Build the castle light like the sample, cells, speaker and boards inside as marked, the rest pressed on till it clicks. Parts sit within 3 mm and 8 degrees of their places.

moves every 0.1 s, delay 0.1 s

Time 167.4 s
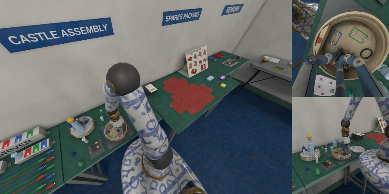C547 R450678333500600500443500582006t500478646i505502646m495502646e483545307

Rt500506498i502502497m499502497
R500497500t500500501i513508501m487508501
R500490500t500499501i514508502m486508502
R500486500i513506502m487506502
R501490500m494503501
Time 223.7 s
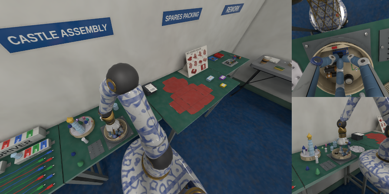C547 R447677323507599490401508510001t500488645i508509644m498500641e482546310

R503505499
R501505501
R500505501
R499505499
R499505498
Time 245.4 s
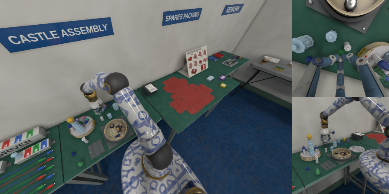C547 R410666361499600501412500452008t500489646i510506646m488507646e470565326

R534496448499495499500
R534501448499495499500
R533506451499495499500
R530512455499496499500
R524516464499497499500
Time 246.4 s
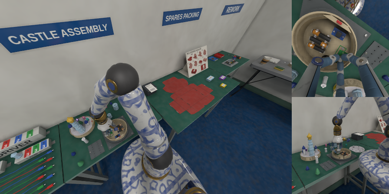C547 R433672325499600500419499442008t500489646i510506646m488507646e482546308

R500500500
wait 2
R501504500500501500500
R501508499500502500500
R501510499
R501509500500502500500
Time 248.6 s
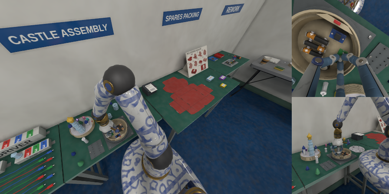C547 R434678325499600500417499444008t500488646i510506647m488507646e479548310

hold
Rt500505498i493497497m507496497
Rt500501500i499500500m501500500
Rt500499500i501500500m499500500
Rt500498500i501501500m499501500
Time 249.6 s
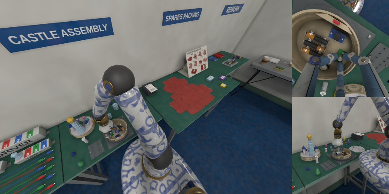C547 R434678325499600500417499444020t500482646i515509647m483509646e479548310

Ri503501500
hold
Ri502501500
hold
hold
hold
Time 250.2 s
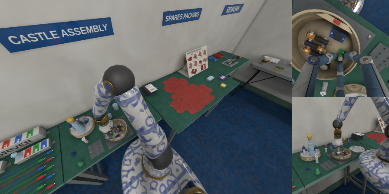C547 R434678325499600500417499444024t500480647i518510646m482510646e479548310

R502490502500505500500t500498500i503502500m499501500
R506480506500513500500t500497500i505503500m498502500
R515477516500526500500t500497500i503502500
R524480526500537499500i501501500
R527485529500542499500i499500500
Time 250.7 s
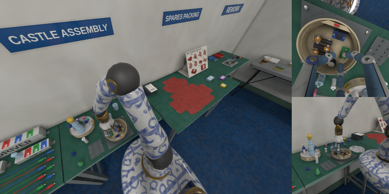C547 R437671329499600500407499464030t500477647i521512646m481511646e484544307

R526489528500544500500
R526492528500545500500
R526494527500545500500
R524495527500545499500
R523496526500544499500
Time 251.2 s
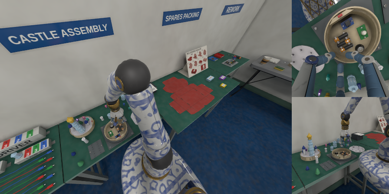C547 R452665344499600500411499546031t500477647i520512646m480512646e491541305

R524498526500544500500
R526498527500545500500
R526499528500545499500
R527500529500545499500
R528501530500542500500
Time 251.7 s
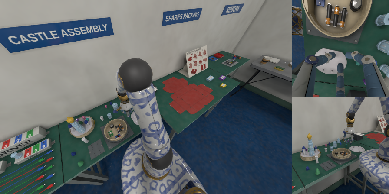C547 R466664359500600500478500598031t500477647i520512646m480512646e492542309

R528502530501538500500
R522505524501529499500
R515506516500519499500
R508503509500509500500
hold
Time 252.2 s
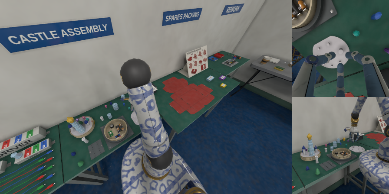C547 R479666373500600500540500591031t500477647i520512646m480512646e491546316

R500500500501500500500
hold
hold
hold
R500494499500506500500
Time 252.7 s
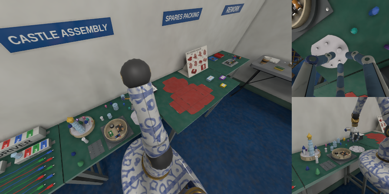C547 R480666374500600500542500591031t500477647i520512646m480512646e491546316

R500490499500514500500
R501495499500523500500
R502503499499531500500
R501506499499528500500
R500506499500519500500
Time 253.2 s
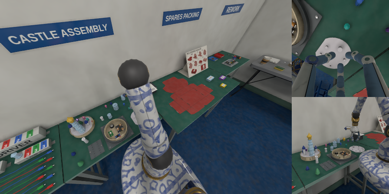C547 R480665373500600500574500567031t500477647i520512646m480512646e490546314

R500504500500509500500
R501501500500503500500
hold
R500500500
hold
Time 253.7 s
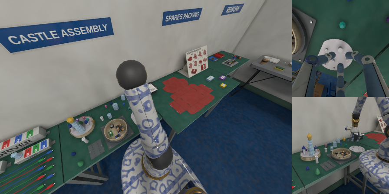C547 R481666373500600500582500557031t500477647i520512646m480512646e488546315

hold
hold
R500505500
R500512500
R500519500
R500523500
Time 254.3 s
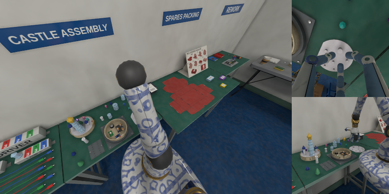C547 R480669373500600500582500557031t500477647i520512646m480512646e488548316

R500523500
R500520500
R500515500501500500500
R500510500
hold
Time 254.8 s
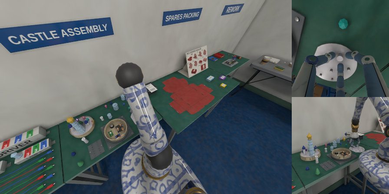C547 R480680373500600500582500558031t500477647i520512646m480512646e485553323

hold
R500500500
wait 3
Rt500506500i496497500m504497500
Rt500511500i491494500m509495500
Rt500505498i494497498m505497498
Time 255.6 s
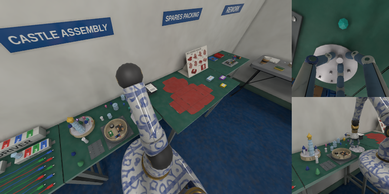C547 R480681373500600500582500558029t500478647i520512646m481512646e485554323

Rt500517491i478488487m521488487
Rt500527481i468481472m533481472
Rt500529481i467481471m534480471
R500495500t500524485i472484478m530482477
R500486499500498500500m529482477
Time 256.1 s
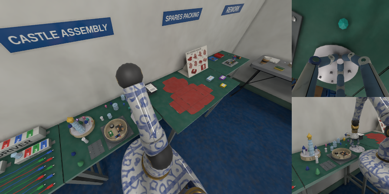C547 R480681373500600500582500558012t500486644i511506644m488508644e485554323

R494478493500492500500
R485474484500485500500m529481476
R477476476500478500500t500527482i469482473m533479471
R473481471499473500500t500530478i465480467m536478465
R471487470499471500500t500533475i463479462m538476460
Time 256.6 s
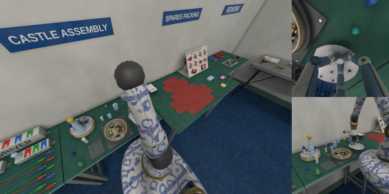C547 R474670367500600501567500574012t500486644i511506644m488508644e487546313

R470490470500470500500
R471492470500469500500i463479463
R472494470499469500500
R471496471499470500500
R471497470499470500500
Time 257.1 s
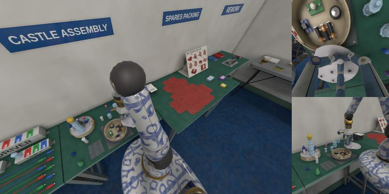C547 R458665350500600500515500599011t500486644i511506644m488508644e487542303

R470497469500469500500
R470497469500470500500
R469499469499473500500
R470500469499476501500
R476503475500482501500
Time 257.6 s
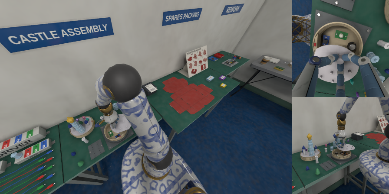C547 R441664333500600500459500591011t500486644i511506644m488508644e484541298

R485506484500490500500
R492506492499495500500
hold
R500500500
Rm538475459
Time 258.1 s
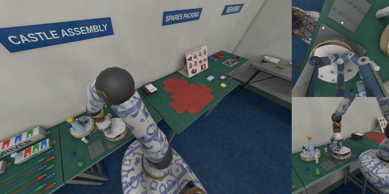C547 R433666325500600499442500582011t500486644i511506644m488508644e480543297

hold
hold
R500505500503501500500
R500509500505501500500
R499509500503501500500
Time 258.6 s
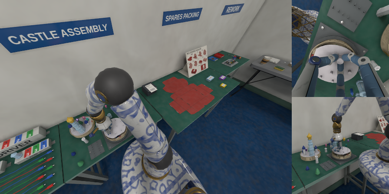C547 R433668325500600502443498582011t500486644i511506643m488508644e480543297

R500508500502501500500
R501505499
R502502498
R503501499499500498500
R502502500499500497500
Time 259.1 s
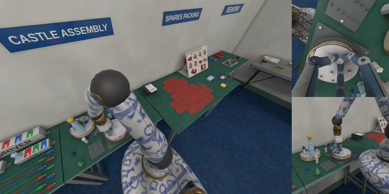C547 R433671325500600504444496582011t500486644i511506643m488508644e477544297

R500504500498500497500
R499505500498500496500
R499503501
hold
Ri464479464m537474458
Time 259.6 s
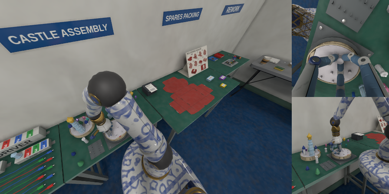C547 R433673325506600502444502583011t500486644i511506643m488508644e474546298

hold
Rt500526483i470483476m531479472
Rt500510495i489493494m512492493
Rt500499500i500500501m500501500
Rt500499500i501501500m499501500
Rt500499500m499501500
Rt500499499i501501499m499500499
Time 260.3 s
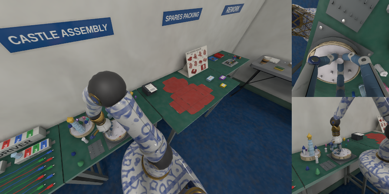C547 R433673325505600502444501583016t500484645i513507644m485509645e474546298

Rt500498499i501501499m499500499
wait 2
Rt500501500
Rt500501500
Rt500499501i502501501m499501501
Rt500497502i504502502m497502502
R500498500t500493502i507504503m494503502
R499489499t500490501i510506502m492504501
R495481495t500491501
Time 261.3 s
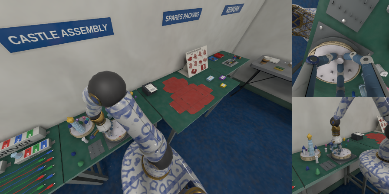C547 R433673325505600502444501583025t500480646i517510645m482511646e474546298

R483481479499500501500
R472485462
R466491453500500501500
R464495451500500502500m499501500
R463498451499500502500
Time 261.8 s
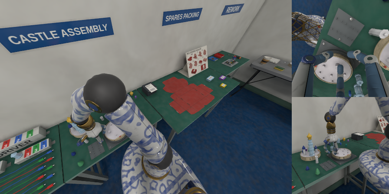C547 R422664310504600502444501583041t500471647i525515646m476514646e475544291

R463500451499500502500m499500501
R465502453499500503500
R469503457
R477505468
R485506480
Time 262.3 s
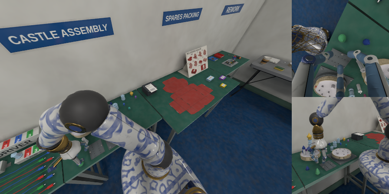C547 R402665284501600501444500583042t500471647i525515646m475514647e464549281

R493504491
hold
hold
hold
hold
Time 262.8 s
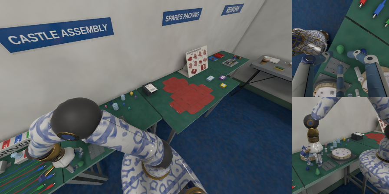C547 R398666278501600501444500583042t500471647i525515646m475514647e461551279

R500509500499500501500
R499518499
R499525499
R500527500
R501522500
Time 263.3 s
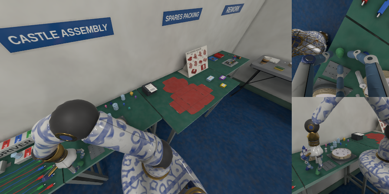C547 R398673278500600500444500583042t500471647i525515646m475514647e457554280

R500515500
R500507500
hold
hold
hold
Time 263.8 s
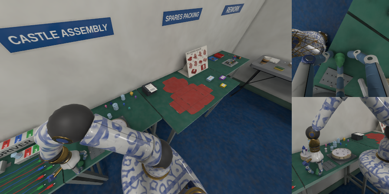C547 R398681278500600500444500583042t500471647i525515646m475514647e454558280

hold
Rt500506500i496498501m506497500
Rt500511500i491495501m511494500
Rt500512500i490494500m511494500
Rt500505500i493496500m506497500
Rt500505500i494497499m504498499
Rt500506497i492496496m509495495
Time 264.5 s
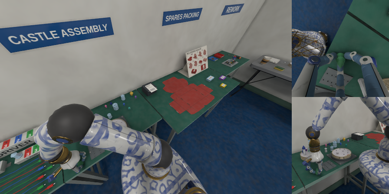C547 R398681278500600500444500583022t500481647i517510647m484509648e454558280

R501495501i493496496
R502486502t500507497i492495496m510494495
R508477509
R517470520m508495497
R526470531
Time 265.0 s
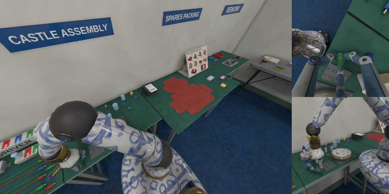C547 R400675280499600500444500583019t500482647i516509647m485509647e458554281

R531476538
R534483542m509494496
R536488543
R537491544
R537494544
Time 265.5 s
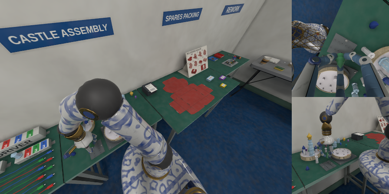C547 R417663300499600500444500583019t500483647i516509647m485509647e475543288

R537497545
R536499545
R535502543
R533506539
R525508531
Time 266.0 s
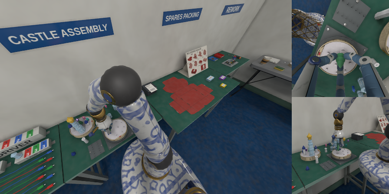C547 R437662325499600499444500583019t500482647i516509647m485508647e486540295

R517510521
R509508511
hold
Ri493496497m508494496
R500500500
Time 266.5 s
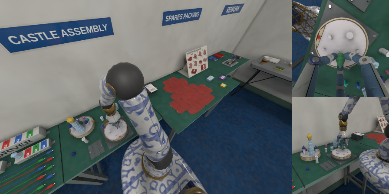C547 R446666335500600499444500583019t500482647i516509647m485508647e486541300

hold
hold
hold
R501504499
R503508498
R502508499
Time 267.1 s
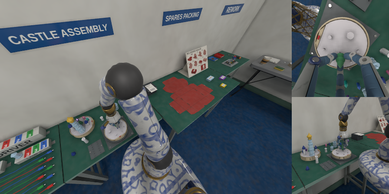C547 R447668335500600500444500583019t500482647i516509647m485508647e485542301

R500507500
R500507500
R500506500
R500505500
R500507500
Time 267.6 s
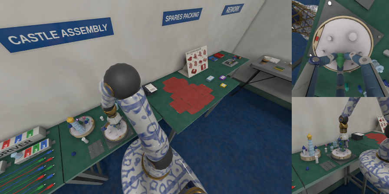C547 R446670335500600500444500583019t500482647i516509647m485508647e484543302

R500509500
R500510500
R500511500i492495497m509495496
R500513500
R500515500
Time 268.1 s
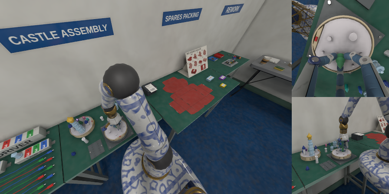C547 R446672335500600500444500583020t500482646i516509646m485508646e483543303

R500516500
R500516500m509495497
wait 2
R500509500t500503499i496498499m505497499
R500504500t500499500i499500500m501500500
R500503500i501500500m499500500
R501502500t500498500i501501500m499501500
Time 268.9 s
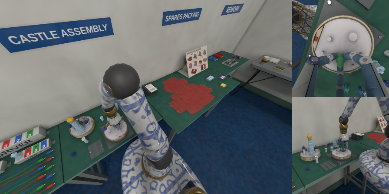C547 R446671335500600500444500583021t500481646i516510646m484509646e483543303

Rt500498500i502501500m498501500
R500501500t500497500i503502500m497502500
Rt500491500i508505500m491506500
R500500500t500490500i509505500m491506500
Rt500493500i506503500m493504500
Rt500498501i502501501
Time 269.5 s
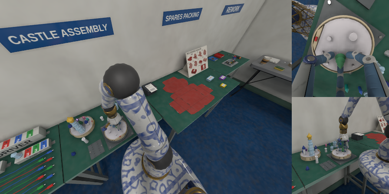C547 R447671335500600500444500583038t500473646i523514646m477513646e483543303

Rm499500501
hold
R500498500
R500490500m501500500
R501478500
R500463500
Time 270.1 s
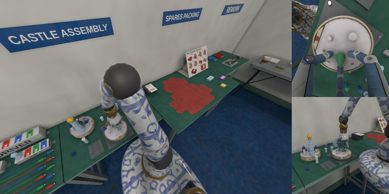C547 R447670335500600500444500583043t500471647i526515647m474515647e485542302

R501455503
R506467519
R511487537
R514504549
R516512554
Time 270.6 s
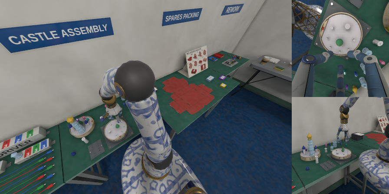C547 R449653343500600500444500583043t500471647i526515647m474515647e493538297

R517516555501500500500
R517518555
R517518552
R515517546
R510515534
